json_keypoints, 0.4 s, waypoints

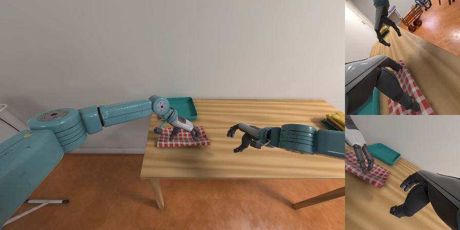R 478 -260 87, 5 26 -97, 100 -1 5, 60, tips 15 10 124, 21 84 126, 4 84 125. L 522 -51 53, 0 0 -100, -4 100 0, 96, tips 15 12 123, 21 -104 125, 4 -107 126. Base. Head 0 43. Camera 174 0 530, 73 0 -68, 0 -100 0
{"right": {"points": [472.9, -291.1, 203.1, 438.7, -260.0, 85.4, 518.2, -260.6, 89.1], "thumb": [15.4, 9.6, 124.3], "index": [21.3, 84.5, 125.5], "middle": [3.8, 83.9, 125.1]}, "left": {"points": [521.8, -50.8, 172.9, 519.8, 6.7, 52.7, 524.0, -109.2, 53.1], "thumb": [15.1, 12.0, 122.7], "index": [21.0, -103.8, 124.9], "middle": [3.8, -106.6, 125.7]}, "base": [0.0, 0.0, 0.000], "head": [0.001, 0.752]}

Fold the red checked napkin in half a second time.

{"right": {"points": [473.7, -291.3, 203.2, 438.4, -260.2, 85.9, 518.2, -260.8, 88.8], "thumb": [15.5, 9.3, 124.3], "index": [21.3, 84.7, 125.5], "middle": [3.8, 84.1, 125.1]}, "left": {"points": [521.8, -50.8, 164.9, 519.8, 6.7, 44.7, 524.0, -109.2, 45.1], "thumb": [15.1, 12.5, 123.6], "index": [21.0, -105.2, 124.4], "middle": [3.7, -106.8, 125.6]}, "base": [-0.1, 0.4, 0.000]}
